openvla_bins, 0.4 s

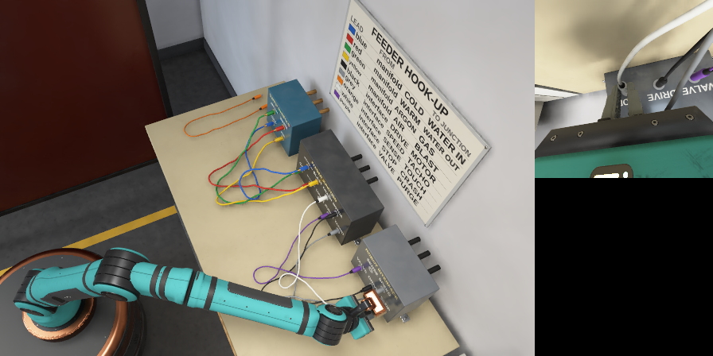R 311 399 1285, 68 7 73, -42 -77 47, 12. Camera 1352, 3 -53 -85

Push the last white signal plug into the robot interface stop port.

131 125 128 128 128 128 1
